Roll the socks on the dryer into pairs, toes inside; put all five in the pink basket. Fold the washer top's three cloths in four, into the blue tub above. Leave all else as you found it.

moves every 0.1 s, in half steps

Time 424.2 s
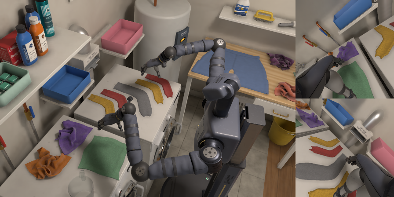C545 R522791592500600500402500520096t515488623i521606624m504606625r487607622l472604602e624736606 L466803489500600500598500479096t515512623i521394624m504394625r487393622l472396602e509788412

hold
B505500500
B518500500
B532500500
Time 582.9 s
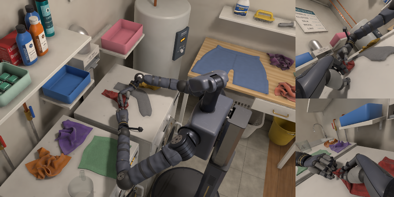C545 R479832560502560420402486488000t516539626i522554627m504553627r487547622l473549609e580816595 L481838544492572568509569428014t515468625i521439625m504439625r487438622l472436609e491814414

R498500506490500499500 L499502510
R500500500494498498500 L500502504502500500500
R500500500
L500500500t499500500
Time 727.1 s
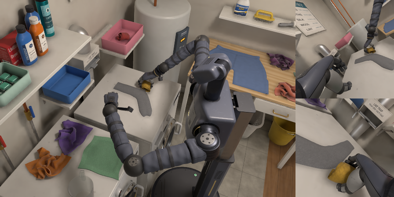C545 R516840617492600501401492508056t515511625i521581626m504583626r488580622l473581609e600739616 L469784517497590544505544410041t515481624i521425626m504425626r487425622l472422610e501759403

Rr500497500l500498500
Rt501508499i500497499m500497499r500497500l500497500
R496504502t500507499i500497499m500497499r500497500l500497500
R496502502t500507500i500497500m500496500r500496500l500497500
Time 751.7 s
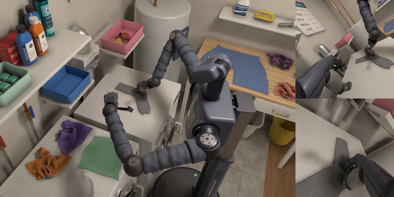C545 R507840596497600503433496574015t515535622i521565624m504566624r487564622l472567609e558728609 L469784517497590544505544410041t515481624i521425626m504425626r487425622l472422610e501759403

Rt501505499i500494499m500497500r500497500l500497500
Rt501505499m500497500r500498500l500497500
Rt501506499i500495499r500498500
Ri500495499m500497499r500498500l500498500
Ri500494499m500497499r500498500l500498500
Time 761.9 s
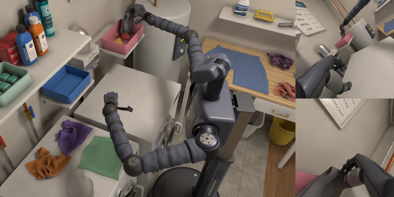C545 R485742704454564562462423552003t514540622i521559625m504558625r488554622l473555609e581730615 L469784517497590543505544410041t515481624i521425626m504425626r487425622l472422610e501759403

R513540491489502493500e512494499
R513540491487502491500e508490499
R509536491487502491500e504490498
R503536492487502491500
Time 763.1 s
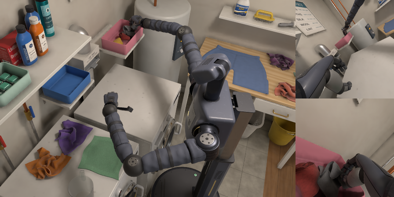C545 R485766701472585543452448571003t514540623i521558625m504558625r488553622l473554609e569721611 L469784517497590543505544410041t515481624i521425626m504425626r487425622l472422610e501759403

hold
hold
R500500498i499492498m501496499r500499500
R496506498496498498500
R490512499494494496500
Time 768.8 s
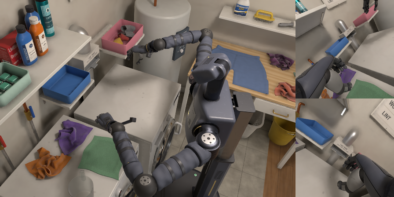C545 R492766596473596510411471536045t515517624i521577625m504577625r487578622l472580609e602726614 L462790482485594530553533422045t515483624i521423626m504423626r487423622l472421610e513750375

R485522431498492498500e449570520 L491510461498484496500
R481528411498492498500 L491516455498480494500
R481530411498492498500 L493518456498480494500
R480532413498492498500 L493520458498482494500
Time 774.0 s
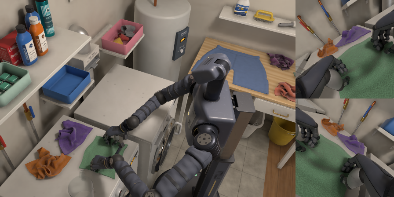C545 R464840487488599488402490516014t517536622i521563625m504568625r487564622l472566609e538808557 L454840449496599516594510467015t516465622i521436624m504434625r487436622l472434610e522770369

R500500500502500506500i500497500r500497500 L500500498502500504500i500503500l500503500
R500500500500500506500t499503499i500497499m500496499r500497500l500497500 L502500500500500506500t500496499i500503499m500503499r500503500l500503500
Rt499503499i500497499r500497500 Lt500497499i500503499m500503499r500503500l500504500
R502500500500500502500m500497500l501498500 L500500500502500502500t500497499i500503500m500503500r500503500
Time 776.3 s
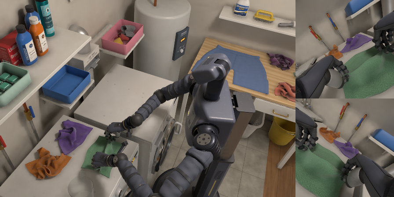C545 R465830487478597490403479516004t516540622i521558625m504559625r487555622l472557609e537807558 L454830448485597520592521468001t517459622i521442625m504444624r487447622l472445610e526770364

Ri500496499 Lt500494498l500501500
R500494502500502502500 L498494502500502502500
R498486504500504504500l500499500 L492486507502504504500
R494478506500504506500t500506498 L489476509502504506500
R493470509503506510500e490490503 L485470511503506508500
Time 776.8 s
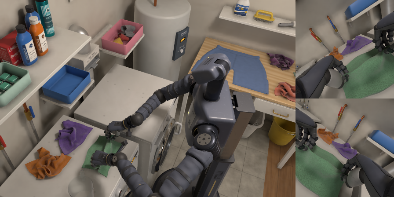C545 R464827488475596491404477518003t516540623i521558625m504558625r487555622l472557609e537806558 L452827450483596521591523466000t516459622i521442625m504444624r487447622l472446610e526769364

R495466510503508510500 L483466513505508510500
R493464511503510510500m500499499 L481464515505510510500e490482503
R493464511503510510500 L479464516505510510500
R491466513503510510500 L477466516505510510500
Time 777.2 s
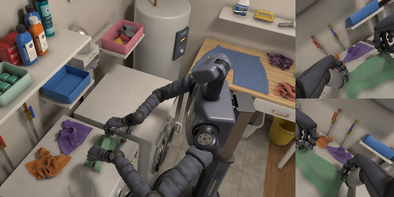C545 R462819491467594495408469524003t516540622i521558625m504558624r487555621l472556609e535805558 L448819453478594526586531460000t516458622i521442625m504444624r487447622l472446610e524766365

R491470515503510510500i500495499 L479472518505510510500
R491474515503510510500 L478474522505510510500
R489474515503510510500 L476474524505510508500
R489476517503510508500t500507498r500499500 L476476524505510508500
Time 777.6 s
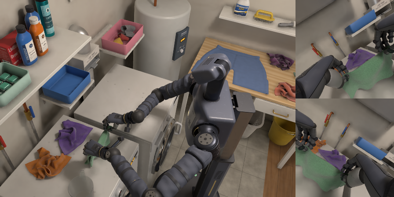C545 R459813494460591499413462530003t516540623i521558625m504558624r487555621l472556609e534804557 L443813458474591531581538455000t517458622i521442625m504444625r487447622l472446610e521764367

R489480515502508506500 L478478522503508508500
R491484513502508506500i499495498m500498500 L481484517502506506500
R495490508502506504500r500499500l500499500 L489490509502504504500
L496496502
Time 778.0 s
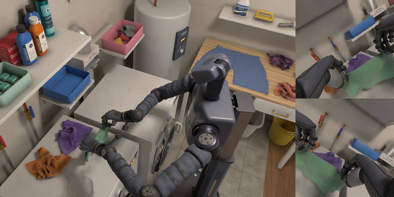C545 R457810497456590503416458535003t515540623i521558625m504558625r487555622l472556609e533803557 L438809462471590534577543452000t517458622i521442625m504444625r487447622l472446610e518762370

Ri500494498
hold
hold
hold
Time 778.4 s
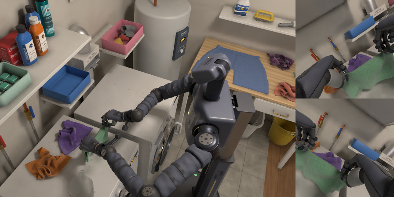C545 R457809497456590504416458535003t515540623i521558625m504558625r487554622l472555609e532803557 L438809462471590534576543452000t517458622i521442625m504444625r487447622l472446610e518762370

hold
hold
hold
hold
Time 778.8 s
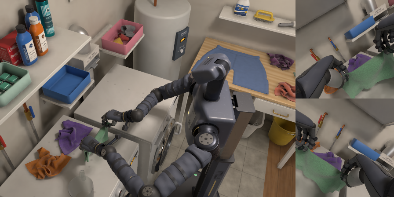C545 R457809497456590504416458535003t516540623i521558625m504558625r487554622l472555609e532803557 L438809462471590534576543452000t517458622i521442625m504444625r487447622l472446610e518762370

hold
hold
hold
hold
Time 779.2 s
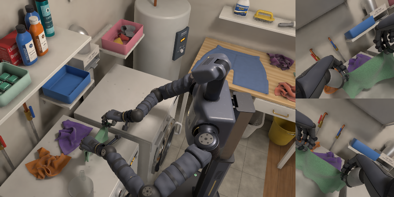C545 R457810497456590504416458535003t516540623i521558625m504558625r487554622l472555609e532803557 L438809462471590534576543452000t517458622i521442625m504444625r487447622l472446610e518762370

hold
Re493490509
Re480468522
R500498500e468450528
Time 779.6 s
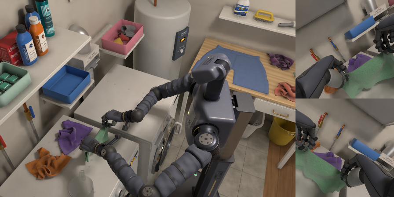C545 R457810497456590503416457534003t516540623i521558625m504558625r487554622l472555609e530799559 L438809462471590534576543452000t517458622i521442625m504444625r487447622l472446610e518762370

Re464442529
Re464438527
Re466436523
Re469436516
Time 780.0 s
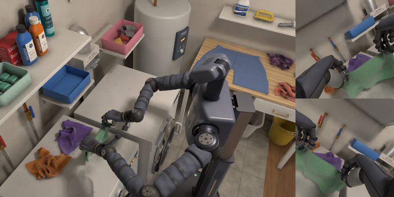C545 R457809497456590504416457535003t516540623i521558625m504558625r487554622l472555609e522786564 L438809462471590534576543452000t517458622i521442625m504444625r487447622l472446610e518762370

Re471434512
Re479452508
hold
hold
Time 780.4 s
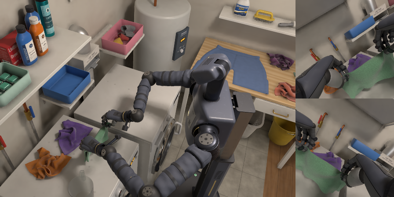C545 R457809497456590504416457535003t516540623i521558625m504558625r487554622l472555609e518776566 L438809462471590534576543452000t517458622i521442625m504444625r487447622l472446610e518762370

hold
hold
hold
hold
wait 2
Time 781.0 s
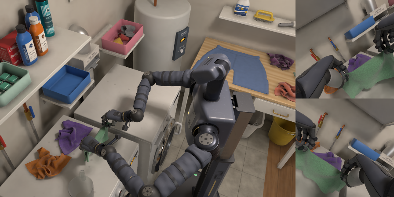C545 R457809497456590503416458535003t516540623i521558625m504558625r487554622l472555609e518777566 L438809462471590534576543452000t517458622i521442625m504444625r487447622l472446610e518762370

R504512500500500502500 L502512498
R508526499502500504500 L506526496502502502500
R510534497502500504500 L508534493502502504500
R512538495502500504500 L509538491502500504500
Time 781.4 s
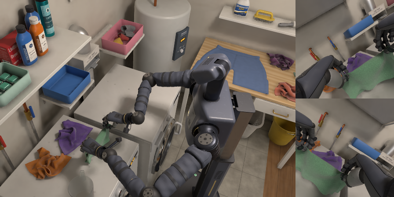C545 R458814497454589504417456534003t516540623i521558625m504558625r487554622l472555609e519779565 L439814461470589535575544452000t517458622i521442625m504444625r487447622l472446610e520766370

R518538493502500506500e506516494 L515538489504500506500
R521534490502500506500r500499500 L521534486504500506500
R529534486502500506500 L527532484502500506500
R533534484502500506500 L531532482504500506500
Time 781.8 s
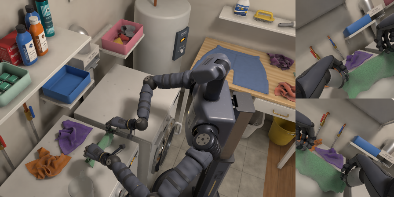C545 R463822495450587506419451533003t516540623i521558625m504558625r487554622l472555609e521784563 L443822458467587537574548453000t517458622i521441625m504444625r487447622l472446610e526775367

R533532482502500506500 L533532482504500506500
R533528482502500506500 L535530481
R535530481 L535530481502500504500
R535530481500500502500e505518482 L535530481
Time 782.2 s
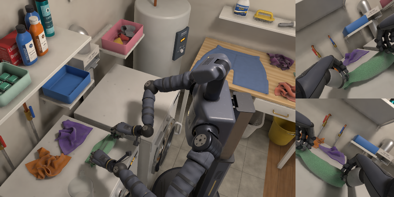C545 R470829491447585507421448532003t516540623i521558625m504558625r487554622l472555609e523790559 L451829454464584540572552454000t517458622i521441625m504444625r487447622l472446610e536784364

R537530481500500504500 L535530481502498502500
R537528481 L535528481502500502500
R535526481502500502500 L535528481500500502500
R531522484 L531524484500500502500
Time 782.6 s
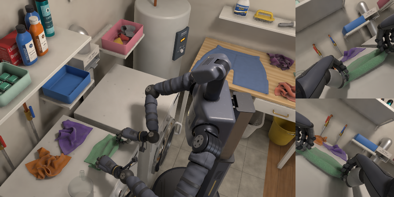C545 R478835487445583508422446532003t516540623i521558625m504558625r487554622l472555609e525795554 L459835450462584540571554455000t517458622i521441625m504444625r487447622l472446610e545789361

R525518488 L525518488
R518514493 L519512491
R510508495500500500500 L510508495
hold
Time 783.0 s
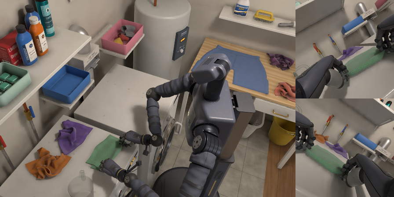C545 R482838485445583508422446532003t516540623i521558625m504558625r487554622l472555609e526798552 L463838448462583540571554455000t517458622i521441625m504444625r487447622l472446610e550792360

L500500500
R500500500
R500498500 L500496500
R500484500498500496500 L500484500500500498500
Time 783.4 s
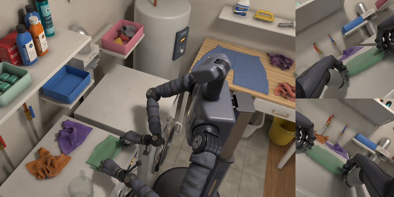C545 R483838484445583508422446532003t516540623i521558625m504558625r487554622l472555609e526798552 L463838448462583540571554455000t517458622i521441625m504444625r487447622l472446610e550791360

R500468502495498492500 L500468500497502492500
R500452502493498490500 L498450502495502488500
R500440502491500487500 L498438502493500486500e454416479
R500432502491500485500 L500432500491500483500
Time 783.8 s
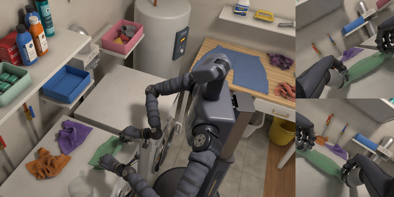C545 R483827484453588502417455534003t516540623i521558625m504558625r487554622l472555609e525794555 L463826448470588537575545453000t517458622i521441625m504444625r487447622l472446610e543778356

R500430500491498483500 L500430498491502481500
R500434502491498481500 L500434500490502479500
R498440502490500479500 L500440502490502479500
R498456502488500479500e490484507 L498454502488502479500
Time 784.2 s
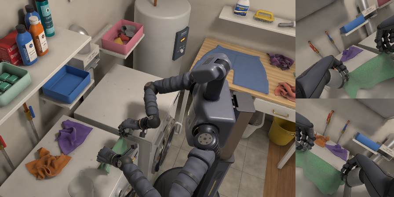C545 R483813484467594495411471536003t515540623i521557625m504558625r487554622l472555609e522790557 L464813447485594530581529449000t517458622i521442625m504444625r487447622l472446610e535760355

R498472502488500479500t501508498e495490508 L496472502488500479500
R494494504488500479500e503498512 L494494504488500477500
R488514507488500477500 L490512507488500477500
R485528509486500477500i499494498m500497499r500499500l500499500 L485526509488500477500
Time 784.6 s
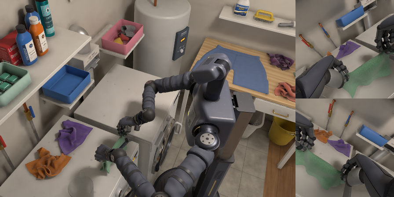C545 R482813485484598486408490538003t515540624i521558625m504558625r487554622l472555609e522789559 L463813448502598522584510447000t517459622i521442625m504444624r487447622l472446610e528754359

R481534509486500477500 L481534511488500475500
R477536512488500479500 L477534514488500477500
R475534516489500481500t501509497 L473532514491500481500
R471534516489500483500 L469532514491500483500
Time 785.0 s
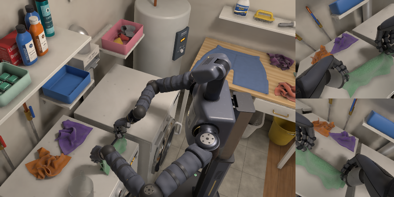C545 R477821487500597477408509538003t515539624i520557625m504557625r487553622l472554609e526792563 L458821451519597514584491447000t517459623i521442625m504445624r487447622l472446610e519755368

R467534518491500483500i500494498 L467534516491500483500
R465532521493500484500 L465534519491500485500
R465530519493500484500 L465532519491500487500
R465530517493500484500e496494504 L465530519491500487500
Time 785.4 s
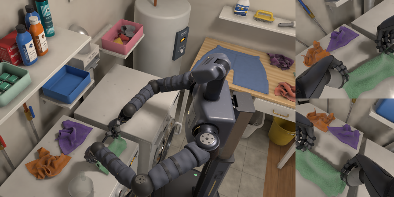C545 R470828491513595471410523537003t515539624i521557625m504557625r487553622l472554609e527792565 L450828454531595507582477448001t517459623i521442625m504445624r487447622l472446610e510758380

R465528519493500486500 L465528519491500487500
R463528521493500486500 L463528519491500487500
R463528519493500484500 L463528519491500487500
R465526517495500486500 L465526519491500489500
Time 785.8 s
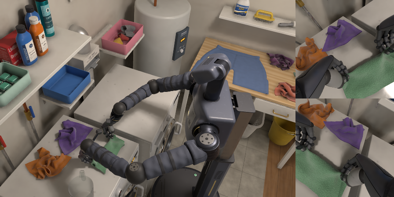C545 R462835495524591466413536535003t515539624i521557625m504557625r487553622l472554609e526791564 L443834458542591501579464449001t516459623i521442625m504445624r487447622l472446610e504762396

R469524516495500488500r500499500 L467524516491498491500
R475516514497500490500 L473518512493498492500
R483510509498500494500 L483512509496500494500
R492506505 L492506505
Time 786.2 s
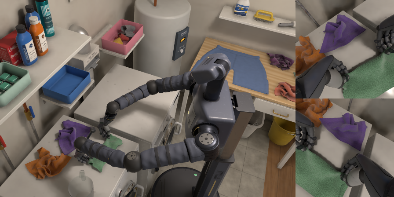C545 R457838498530588464416542534003t515539624i521557625m504557624r487552622l472554609e524790562 L438838461547588497576458451001t516459623i521443625m504445624r487447622l472446610e500765411

hold
hold
hold
R498502500502500506500 L498500502503500508500
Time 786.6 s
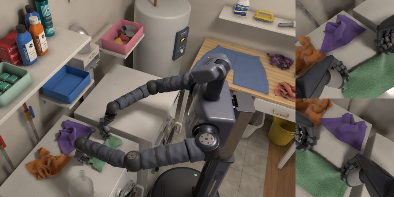C545 R457838498529589464416541534003t515539624i521557625m504557625r487552622l472554609e524791562 L438838461546589497577459451001t516459623i521443625m504445624r487447622l472446610e500765412

R496502498507500514500t501509497 L498500504507500514500i500505499e505494464
R496500496510500521500t501506498i500496499m501499500r500502500l500501500 L498500506513500519500t499496499i500504499m500499500r500499500l500498500
R496498496510500525500t500499500i500501500m500502501r500506500l500505500 L499498508516500521500t499503500i501500500m500497500r500495500l500495500
R496498496510500523500t500495500i500503500m500503500r500508500l500506500 L499500508514500521500t499506502i500498501m500496501r500493500l500493500
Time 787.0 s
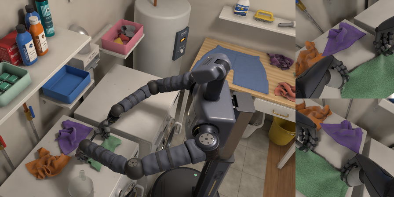C545 R456838497514595471410524537005t515538624i521558625m504558625r487555622l472557609e526792563 L437838463533594506582475448003t516461623i521442625m504443624r487444622l472442610e502765403

R494500498508500523500t500493500i500504500m500504500r500508500l500507500 L498500506514500521500t499509502i500495501m500494501r500492500l500492500
R494502500507500520500t500493500i500504500m500504500r500506500l500506500 L496502506513500519500t499508501
R494502502507502518500i500504500m500504500r500505500l500506500 L494500504511500517500i500497500r500496500l500496500
R494500502507502516500t500497500i500503500m500504500 L496502504509500513500t500503500i500497500m500497500r500497500l500497500
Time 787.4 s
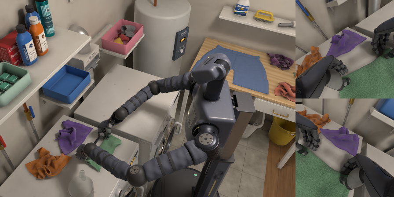C545 R454839498499597476408509538017t515531624i521563625m504563625r487563622l472565609e527793564 L435838464519597514584491447016t515469624i521438626m504438625r487437622l472435610e505767395

R494502502507500516500t500496500i500504500m500504500r500504500l500505500e502500506 L496502502509500513500t500502500m500497500r500497500l500497500
R494502502505500514500 L494500502507500512500t500503500i500496500m500496500r500496500l500496500
R496498502505500510500t500495500i500504500m500504500r500504500l500504500 L494498502507500510500t500503500
R496490502503500508500 L496492502507500508500t500504500i500496500m500497500r500496500l500496500
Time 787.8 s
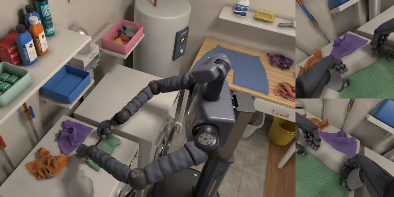C545 R452838498490598480408499538026t515526624i521567625m504567625r487568622l472570609e528794564 L434838465511597520584501446024t515473624i521434626m504434625r487433622l472431610e506769392

R496482502503500508500t500495500i500504500m500504500r500504500l500504500 L498482502505500508500m500497500e501488488
R496470502503500508500 L496468504505500508500t500504500i500497500m500496500r500497500l500497500
R496462502502500506500t500497500i500504500m500504500r501504500l500504500 L496462502i500497500r500498500l500497500
R498464500502500504500 L498466500502500504500t500504500i500496500m500497500r500497500l500496500
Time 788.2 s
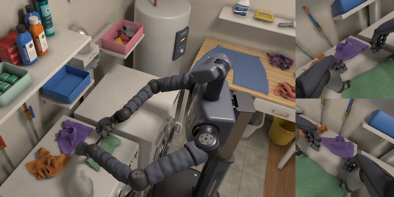C545 R451832499485597482408493538034t515522624i521571625m504571625r488572622l472574609e527792565 L433831466507597522584507446032t515477624i521430626m504429625r487430622l472427610e507766390

R498474500502500504500r500502500 L500474500
R498486500 L500486500
L498494500
hold
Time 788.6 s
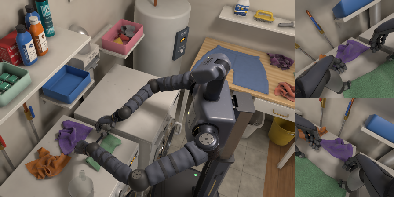C545 R451829499484597483408492538036t515522624i521572625m504573625r487573622l472575609e526791566 L433829466506597523584508446036t515479624i521427626m504428625r487428622l472425610e507764389

hold
R502492498500492500500t500499500i500501500m500501500l500501500 L494480496500502504500t500501500m500499500r500499500
R504484494502484500500t500498500i500502500r500501500 L485460491500506506500t500502500i500498500m500498500r500497500l501498500
R505478492504478502500 L477444486503510508500m500498500
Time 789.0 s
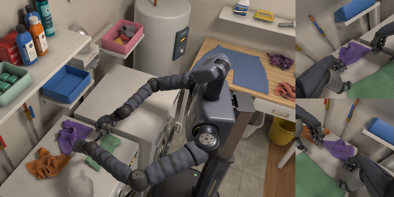C545 R451827498485597483405491530038t515521624i521573625m504573625r487574622l472576609e526790567 L430823465503597523582510444038t515480624i521426626m504427625r487426622l472424610e507763388

R505476490504472502500t500498500m500501500r500502500l500502500e495478520 L473438482503512510500t500502500i500498500m500498500l500498500
R505474488504468502500 L471436482501514512500m500498500
R505474488504468500500t500498500i500501500m500502500r500502500 L471442486501514510500
R507480485504468500500 L471454488503514510500
